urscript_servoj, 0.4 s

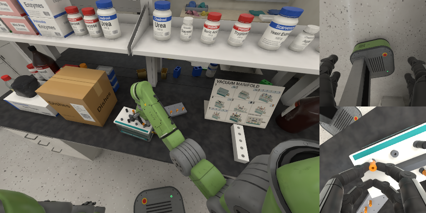R joints -27 -4 74 43 123 146 108, 484 17 1071, 1 2 -100, 75 66 2, 6, tips 19 -10 146, 18 12 145, -18 5 145, -18 -5 145. L joints 83 7 -11 69 147 99 -128, 96 436 694, -7 -28 -96, 97 -26 0, 126, tips 18 74 147, 18 -74 147, -18 -74 147, -18 74 147. Torso joints 844. Base. Head -8 51. Camera 103 -10 1685, 62 -9 -78, -14 -99 0
servoj([-0.4790, -0.0706, 1.2885, 0.7468, 2.1394, 2.5423, 1.8861]) # right
rq_move(243) # right
set_thumb([0.019, -0.010, 0.146]) # right
set_index([0.018, 0.012, 0.145]) # right
set_middle([-0.018, 0.005, 0.145]) # right
set_ring([-0.018, -0.005, 0.145]) # right
servoj([1.4573, 0.1305, -0.1881, 1.2027, 2.5705, 1.7301, -2.2384]) # left
rq_move(0) # left
set_thumb([0.018, 0.074, 0.147]) # left
set_index([0.018, -0.074, 0.147]) # left
set_middle([-0.018, -0.074, 0.147]) # left
set_ring([-0.018, 0.074, 0.147]) # left
set_torso([0.844])
set_base([0.000, 0.000, 0.0000])
set_head([-0.1407, 0.8983])

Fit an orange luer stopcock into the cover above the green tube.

servoj([-0.4857, -0.0752, 1.3225, 0.7244, 2.1028, 2.5742, 1.8639]) # right
rq_move(255) # right
set_thumb([0.019, 0.009, 0.136]) # right
set_index([0.018, -0.016, 0.131]) # right
set_middle([-0.018, -0.020, 0.130]) # right
set_ring([-0.018, 0.020, 0.130]) # right
servoj([1.4584, 0.1277, -0.1867, 1.2077, 2.5685, 1.7350, -2.2419]) # left
set_base([0.000, 0.000, 0.0001])
